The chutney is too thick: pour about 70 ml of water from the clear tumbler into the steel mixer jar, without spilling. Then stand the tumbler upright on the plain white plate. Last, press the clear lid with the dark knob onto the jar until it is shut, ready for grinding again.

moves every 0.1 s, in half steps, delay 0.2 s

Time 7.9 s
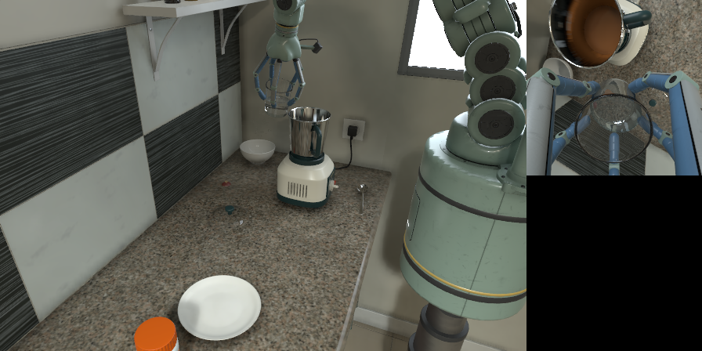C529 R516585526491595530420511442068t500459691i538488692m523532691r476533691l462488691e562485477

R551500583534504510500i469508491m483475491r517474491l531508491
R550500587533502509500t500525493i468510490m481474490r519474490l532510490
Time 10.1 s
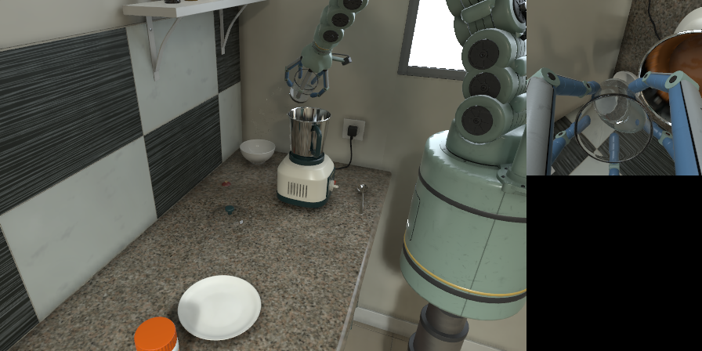C529 R538588560483575564415521452068t500459691i538488691m523532691r476532691l462488691e567492476

hold
hold
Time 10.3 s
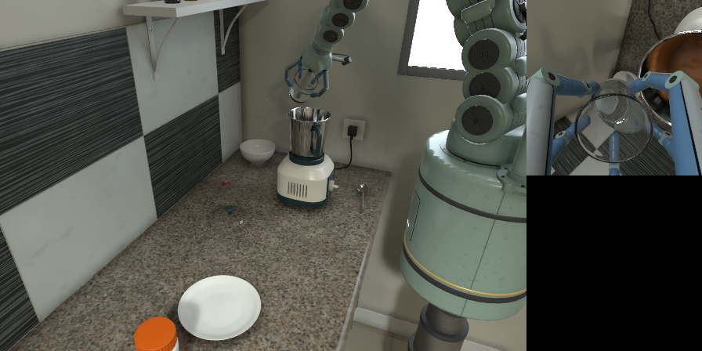C529 R538588560483575564415521452068t500459691i538488691m523532691r476532691l462488691e567492476

hold
R499502501507502504500
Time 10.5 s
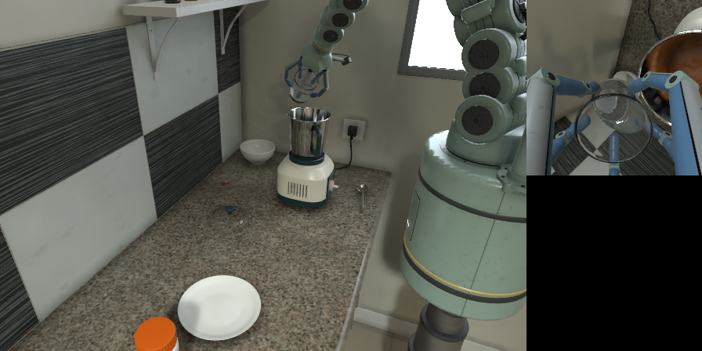C529 R538588560483575564415521452068t500459691i538488691m523532691r476532691l462488691e567492476

R499506501514502505500
R500510497517502505500
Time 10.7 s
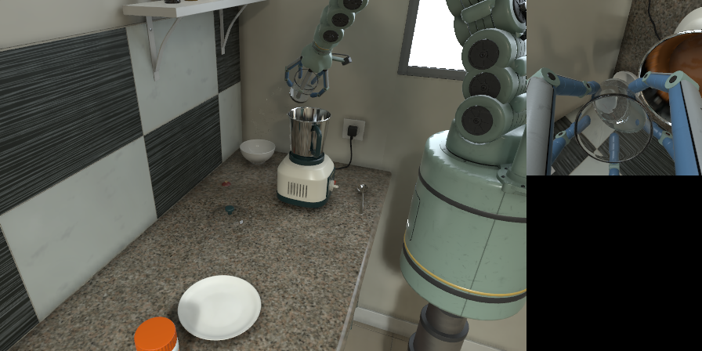C529 R538588560483575564415521452068t500459691i538488691m523532691r476532691l462488691e567492476

R503508497517502505500
R501506499517500505500
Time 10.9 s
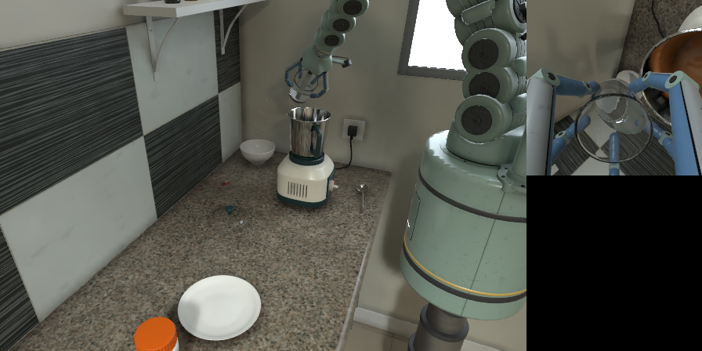C529 R537588560482573566414521454068t500459691i538488691m523532691r476532691l462488691e564495472

R503508497517500505500
R504510496519500504500
